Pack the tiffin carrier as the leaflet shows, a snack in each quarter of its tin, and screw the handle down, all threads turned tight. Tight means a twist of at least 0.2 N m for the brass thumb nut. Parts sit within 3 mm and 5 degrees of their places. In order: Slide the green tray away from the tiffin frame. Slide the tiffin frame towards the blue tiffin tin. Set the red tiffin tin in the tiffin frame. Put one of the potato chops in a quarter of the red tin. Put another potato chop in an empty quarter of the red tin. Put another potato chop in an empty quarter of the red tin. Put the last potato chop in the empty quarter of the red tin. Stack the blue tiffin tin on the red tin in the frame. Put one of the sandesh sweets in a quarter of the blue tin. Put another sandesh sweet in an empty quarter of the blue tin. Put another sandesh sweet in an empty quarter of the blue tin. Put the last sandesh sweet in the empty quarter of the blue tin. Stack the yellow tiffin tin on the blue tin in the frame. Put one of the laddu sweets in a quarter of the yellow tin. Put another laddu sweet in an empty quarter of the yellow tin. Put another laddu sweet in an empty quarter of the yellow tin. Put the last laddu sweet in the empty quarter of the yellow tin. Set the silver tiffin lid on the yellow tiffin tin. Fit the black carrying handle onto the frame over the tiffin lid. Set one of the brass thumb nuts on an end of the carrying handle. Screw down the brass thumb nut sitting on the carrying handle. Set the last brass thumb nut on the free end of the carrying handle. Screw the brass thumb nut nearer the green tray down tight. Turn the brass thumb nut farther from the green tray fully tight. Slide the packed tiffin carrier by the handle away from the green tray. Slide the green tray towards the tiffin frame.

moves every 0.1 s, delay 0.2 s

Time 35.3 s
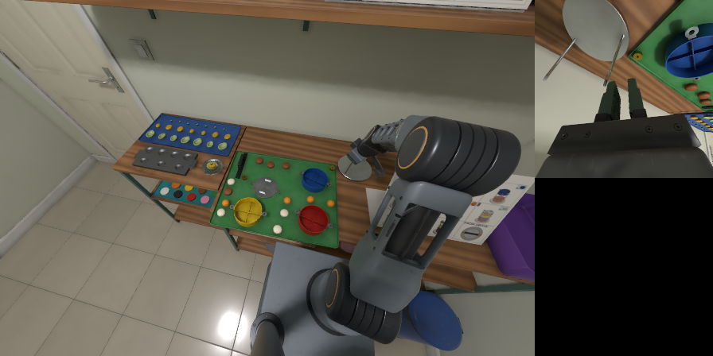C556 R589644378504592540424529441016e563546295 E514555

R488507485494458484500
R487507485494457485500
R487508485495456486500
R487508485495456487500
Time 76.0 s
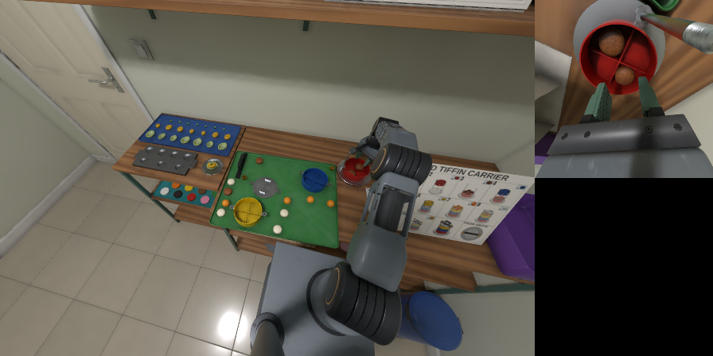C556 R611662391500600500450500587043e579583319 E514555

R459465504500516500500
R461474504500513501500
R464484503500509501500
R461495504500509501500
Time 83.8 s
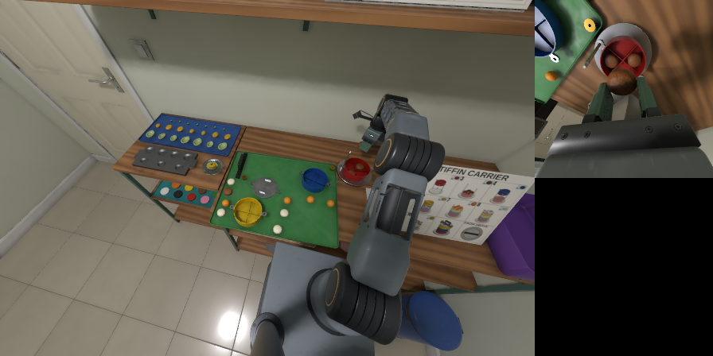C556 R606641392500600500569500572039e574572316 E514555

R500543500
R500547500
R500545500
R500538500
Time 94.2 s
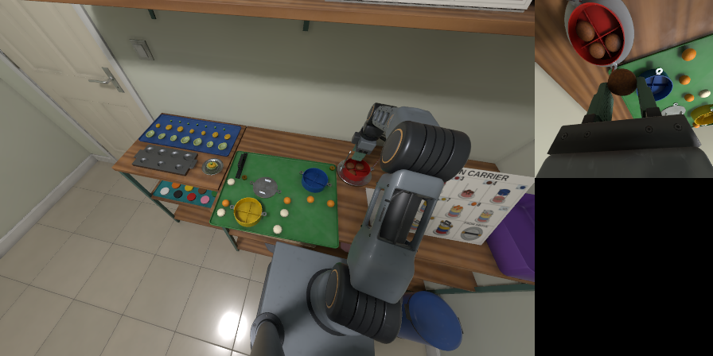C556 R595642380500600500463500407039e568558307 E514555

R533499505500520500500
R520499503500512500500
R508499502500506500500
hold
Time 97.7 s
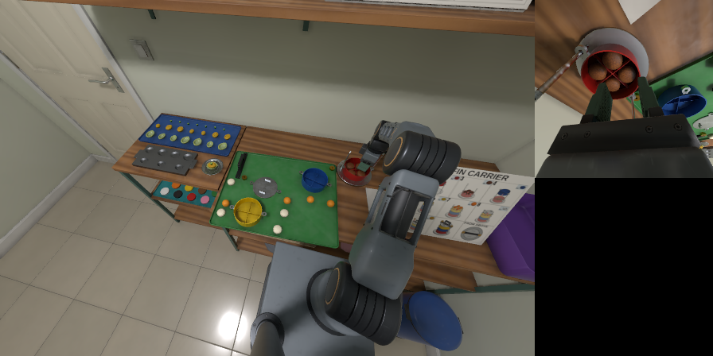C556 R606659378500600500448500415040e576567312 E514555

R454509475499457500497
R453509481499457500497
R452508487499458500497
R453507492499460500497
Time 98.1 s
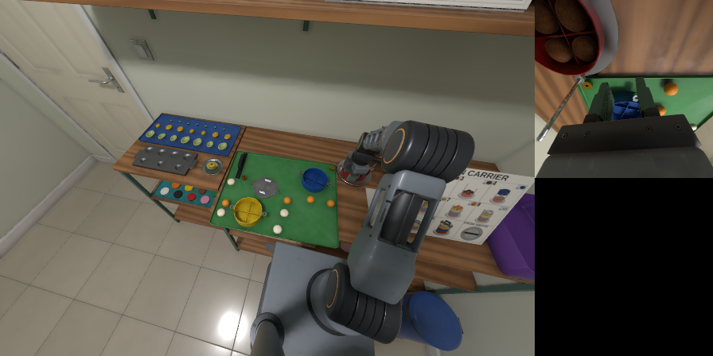C556 R587662366500600500506500400034e567556306 E514555

R461506496499467500497
R470505499500474500497
R476504501500478501497
R478503503500479501497
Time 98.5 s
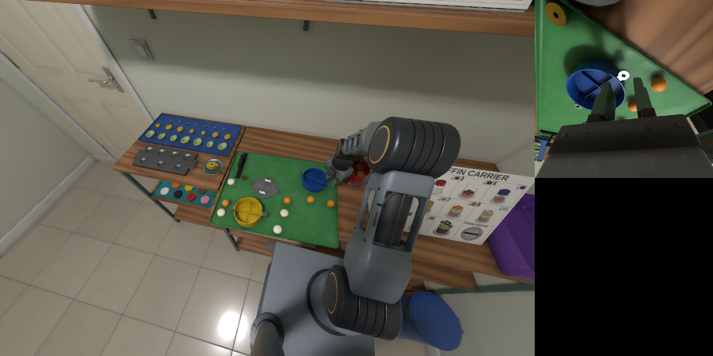C556 R569665363501600500557499418028e559553305 E514555

R475504504500480500497
R472504504500482500497
R476503504500486500497
R484502503500490500497
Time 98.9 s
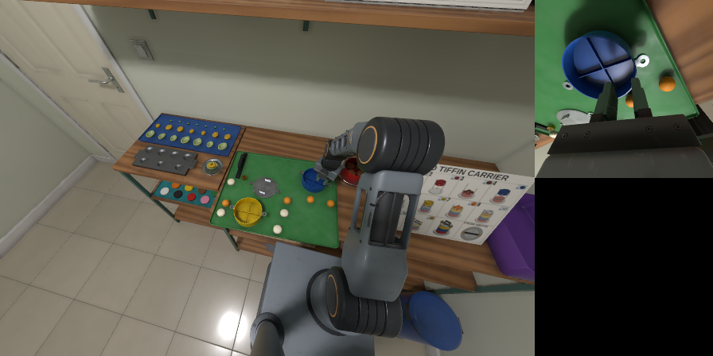C556 R559667364500600500579500439022e554553307 E514555

R492501502500495500497
R497500501500498500496
hold
hold
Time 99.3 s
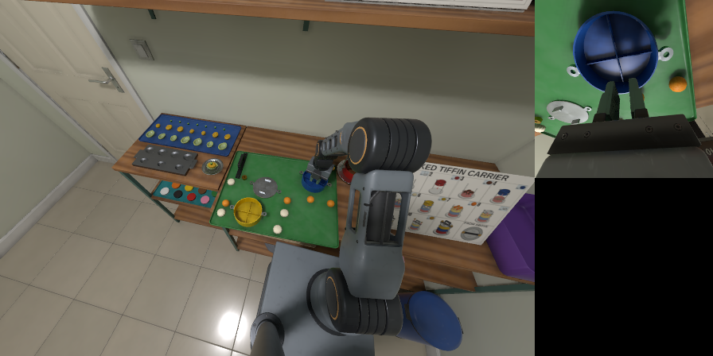C556 R553668365500600500586500449016e550554308 E514555

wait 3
R499505503
R498511505500501500500
R499518505
R500521502
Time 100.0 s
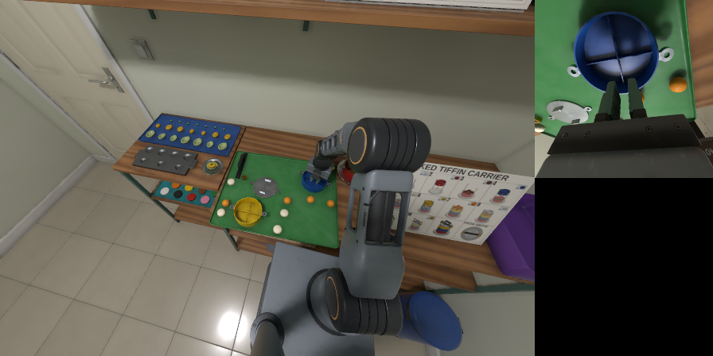C556 R553668366500600500586500449016e550555309 E514555

R500522501
R500521500
R500517500
R500512500
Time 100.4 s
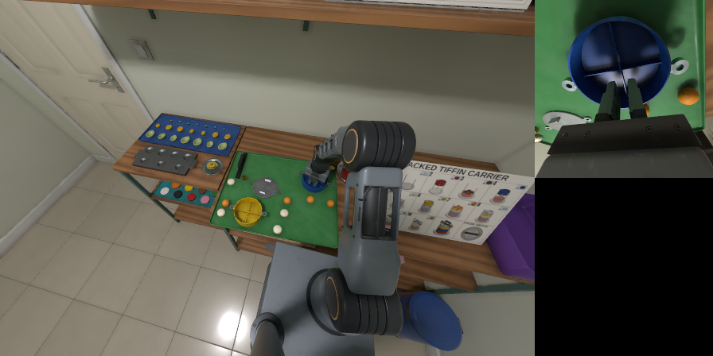C556 R552677367500600500586500449016e550560313 E514555

R500506500
hold
hold
R500499500500500500484
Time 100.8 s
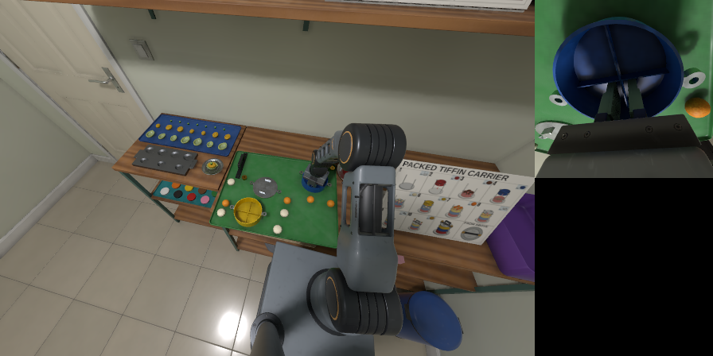C556 R552682367500600500586500449016e550564316 E514555

R500500500
hold
hold
hold
hold
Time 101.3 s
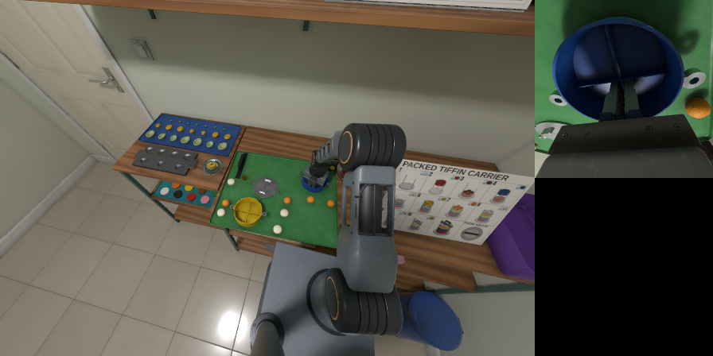C556 R552682367500600500586500449002e550564316 E514555

hold
hold
R502491500
R504481501
R510471504500498500500
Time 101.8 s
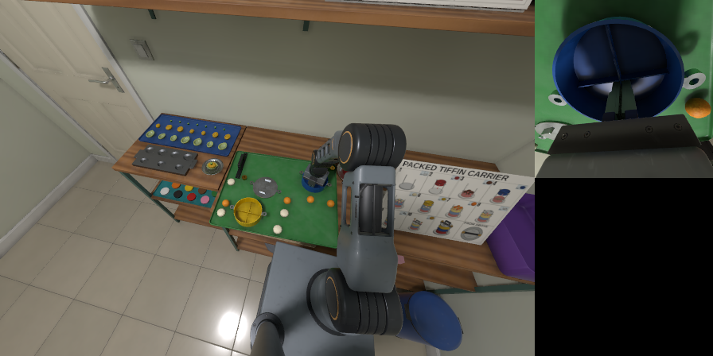C556 R552682367500600500586500449001e550564316 E514555

R517465506500496500500
R525454509500494500500
R530446510500493500500
R531444511500493500500
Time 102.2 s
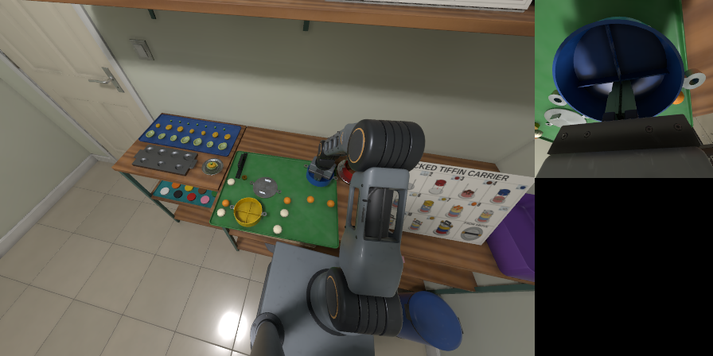C556 R558669369500600500588500452001e552558311 E514555

R529449510500493500500
R525460509500495500500
R523471509500496500500
R533483513499494499500
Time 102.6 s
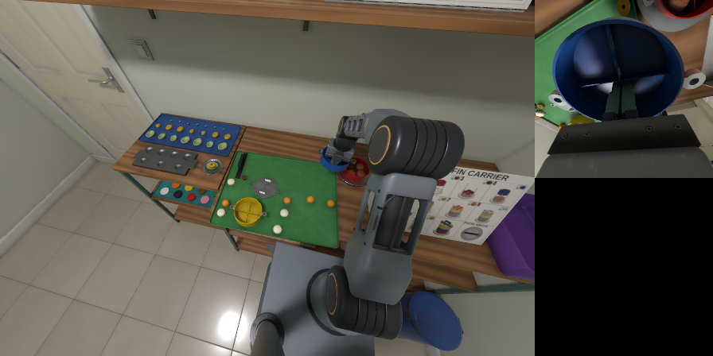C556 R570646374500600500592500462001e557551303 E514555

R546492517500490499500
R556497520500488500500
R557498521500488500500
R550500519500490499500
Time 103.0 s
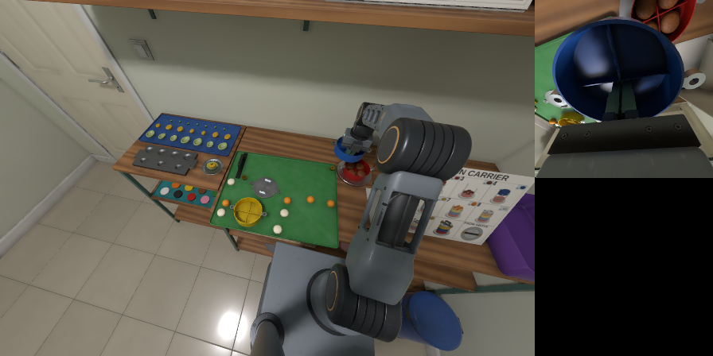C556 R586640380500600500596500472001e562553305 E514555

R540503515500492499500
R527504510501494499500
R517505507501496500500
R508503503
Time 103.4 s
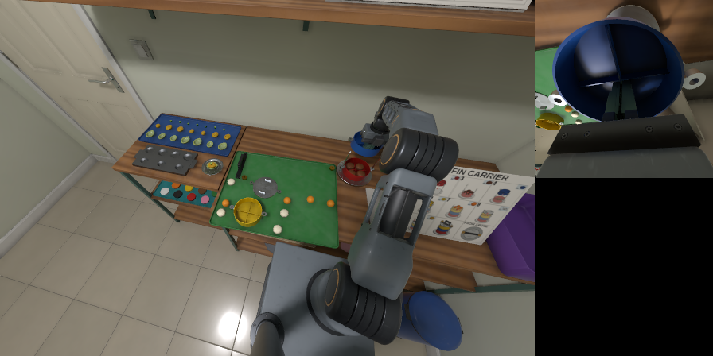C556 R606641387500600499599500486001e573565312 E514555

hold
hold
hold
hold
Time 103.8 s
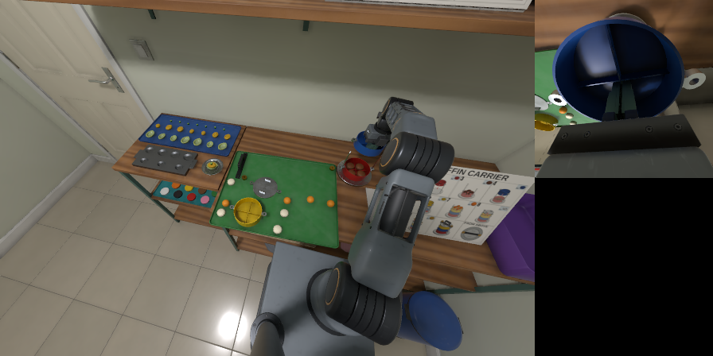C556 R609642388499600500599500488001e575569313 E514555

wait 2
R499500493500499499500
R498501485
R498505484500499500500
R499511488
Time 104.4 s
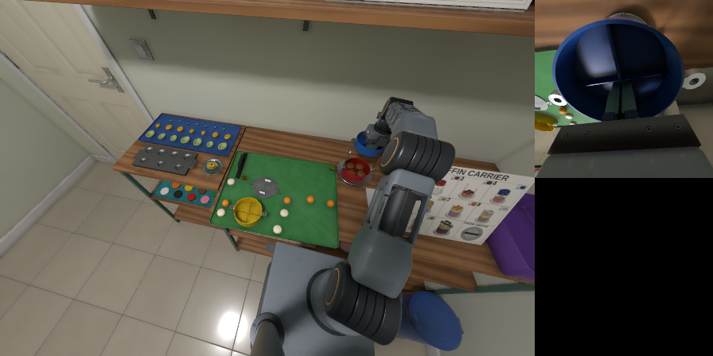C556 R609642387500600500599500489001e575568313 E514555

R499518494
R499520498
R500517500
R500512501
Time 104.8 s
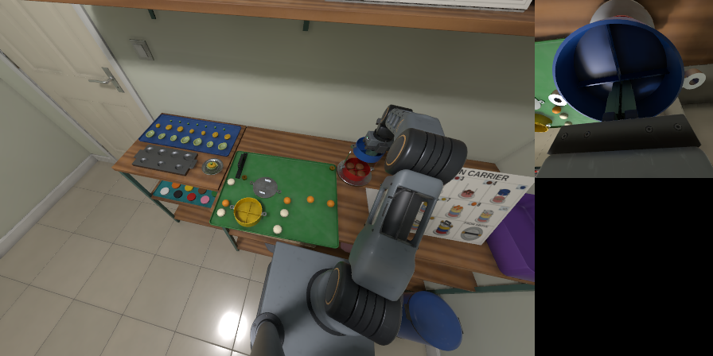C556 R608646382500600500599500490001e575565310 E514555

R500509500
R500508500
R500507500
hold
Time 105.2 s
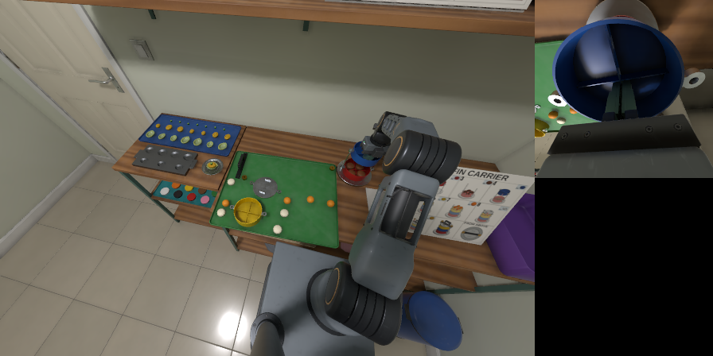C556 R608652382500600500599500490001e575567312 E514555

hold
hold
hold
R500508500
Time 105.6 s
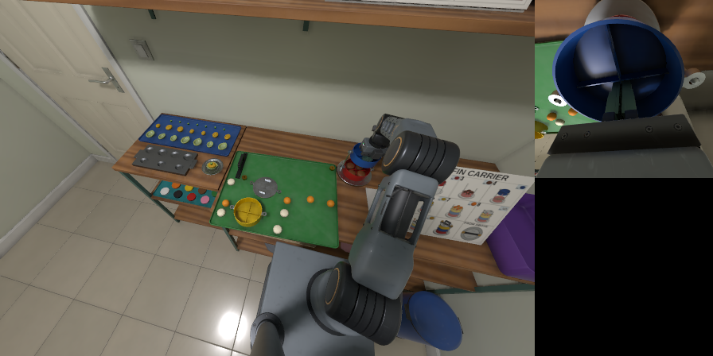C556 R608654382500600500599500490001e575568312 E514555

R500517501
R500526501
R500529501
R500526501
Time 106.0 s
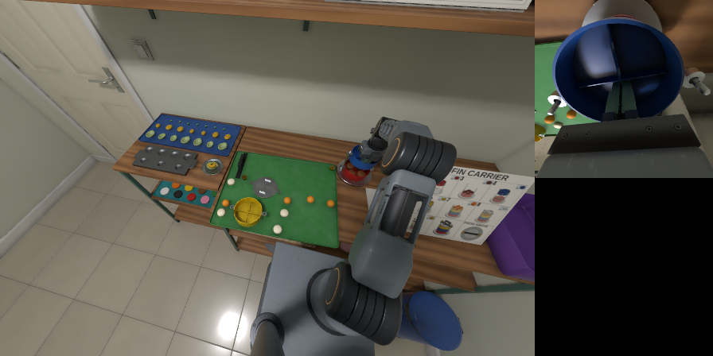C556 R608659382500600500600500490001e576569313 E514555

R500519501
R500513501
R500510501
R500505501
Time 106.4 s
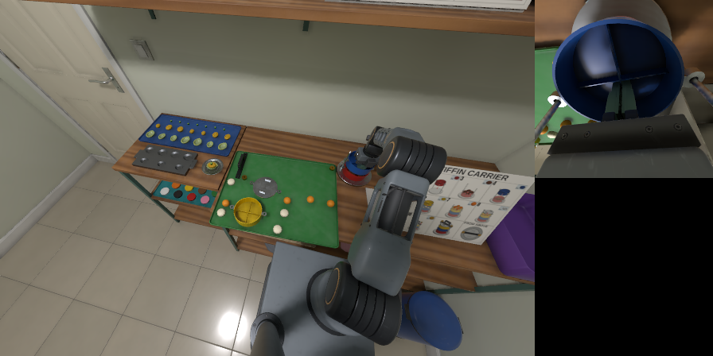C556 R608669382500600500600500490001e577574316 E514555

hold
hold
R500500500500500500500
hold
hold
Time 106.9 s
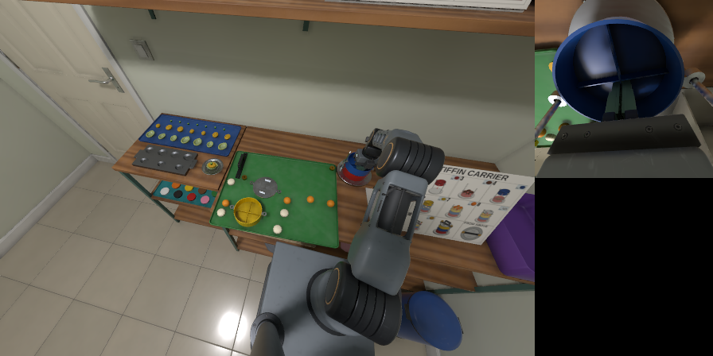C556 R608670382500600500600500490001e577575316 E514555

hold
R500500501500500500513
hold
hold
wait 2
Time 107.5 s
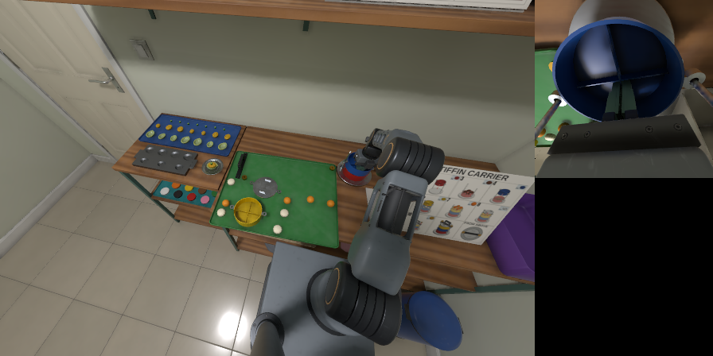C556 R608670382500600500600500491004e578576316 E514555

hold
R500496499
R500489499
R499480499499501500500
R497471499
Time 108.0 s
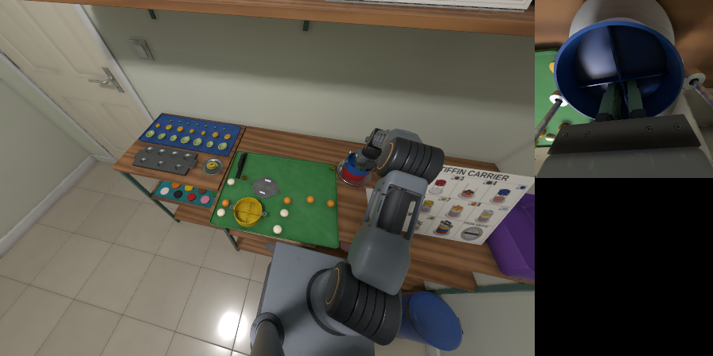C556 R608670382500600500600500491014e577575316 E514555

R491471496500501500532
R481482489500503500500
R468493483500506500500
R455501477500507500500
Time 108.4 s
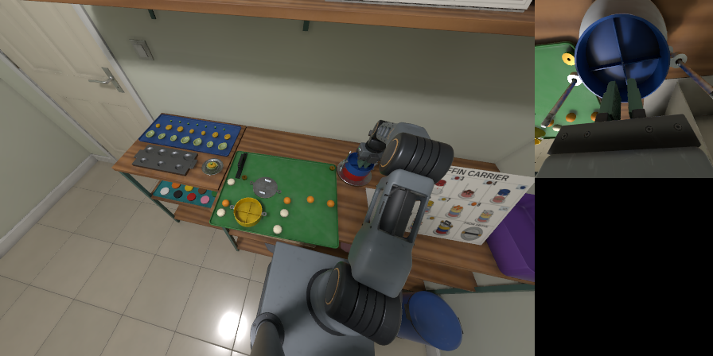C556 R606659381500600500599500489014e575569313 E514555

R446504472500509500500
R444507470500511500500
R444509470500512501500
R444510470500511501500
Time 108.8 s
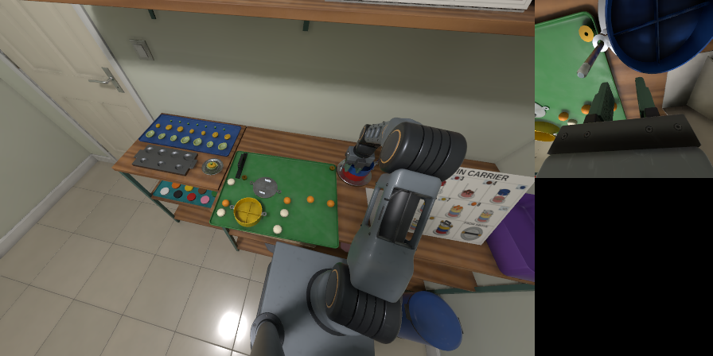C556 R589659372500600500598500479040e566557307 E514555

R444510470500510501500
R443510470500510501500
R443510470500511501500
R443510470499511501500
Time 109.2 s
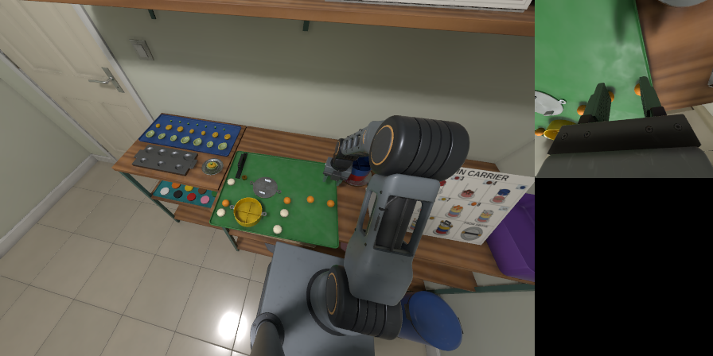C556 R565662359500600500593500463046e556549302 E514555

R444509470499510501500
R444509471500510501500
R447509472500510500500
R453508476500509500500
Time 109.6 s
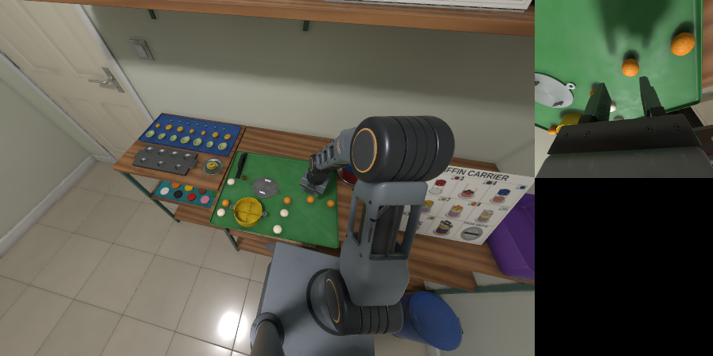C556 R541666346500600500586500449046e544546298 E514555

R463506481500507501500
R476504488500504501500
R486503494499502501500
R494502498
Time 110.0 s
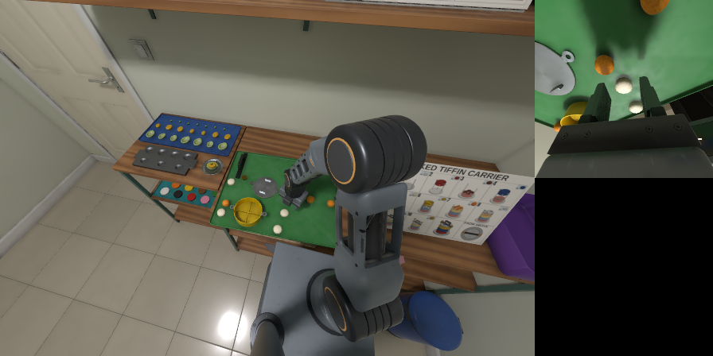C556 R522669335501600500579500438046e534545295 E514555

hold
R500500500
hold
hold
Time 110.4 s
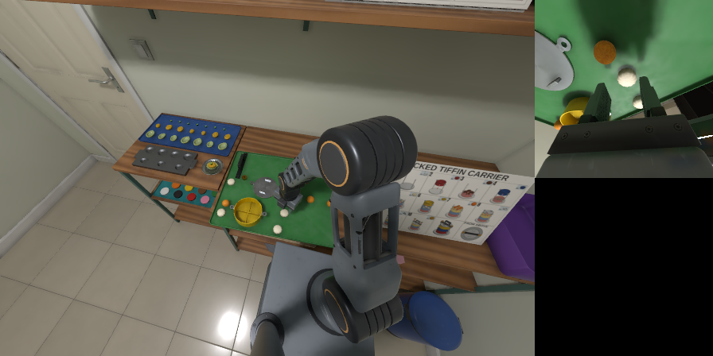C556 R518670333500600500578500437046e532545295 E514555

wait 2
R501506500
R503513500
R503519500
R502521500501501500497
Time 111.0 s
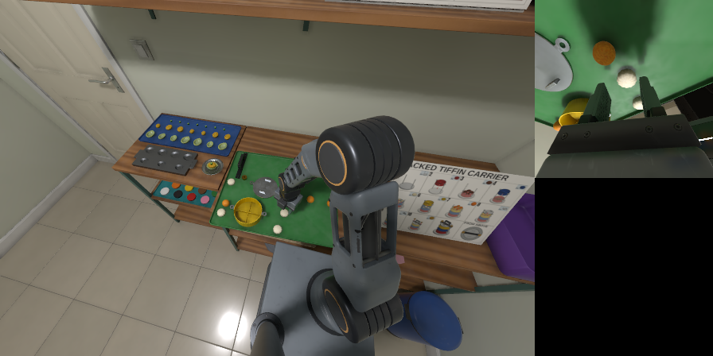C556 R519672333500600499578500437046e532546296 E514555

R501518500
R500513500500500500500
R500507500
R500503500500500500497
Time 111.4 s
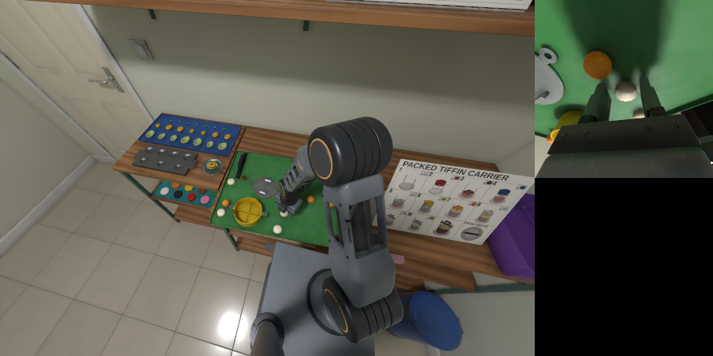C556 R519680333500600500577500436046e531551301 E514555

R500501499500500500497
R500500499500500500497
R500500500500500500497
R500499500500500500497
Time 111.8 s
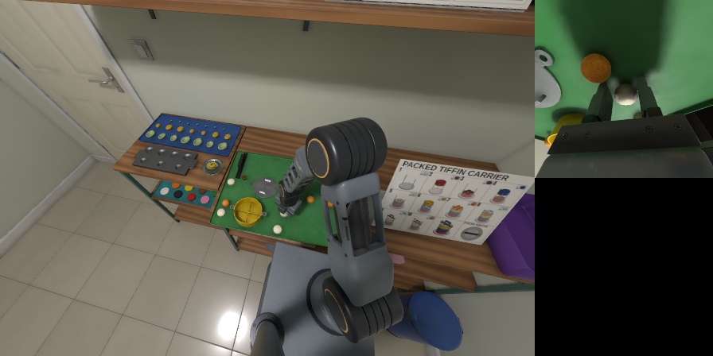C556 R519681333500600500577500437039e530552303 E514555

R501500500500500500497
R500500500500500500497
R500500500
R500500500500500500497
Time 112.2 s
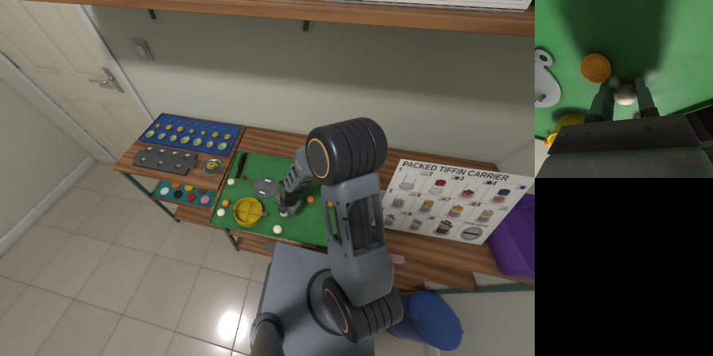C556 R519681333500600500577500437035e530552303 E514555

hold
R500498500500500500497
R501490500
R502482501500500500497
R508480504
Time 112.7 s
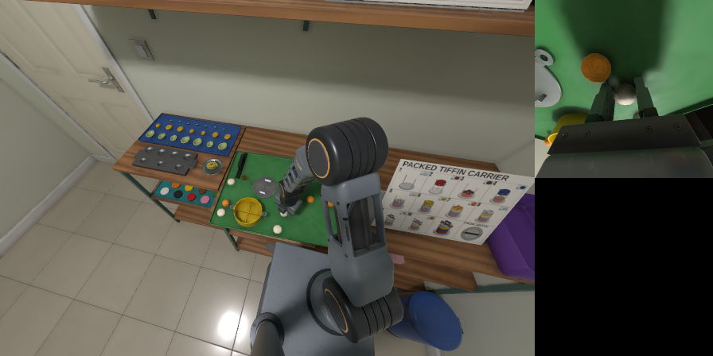C556 R519681333500600500577500437033e530552303 E514555

R517481510500501500500
R532481519500504500500
R545480527500506500500
R553479531500507500500
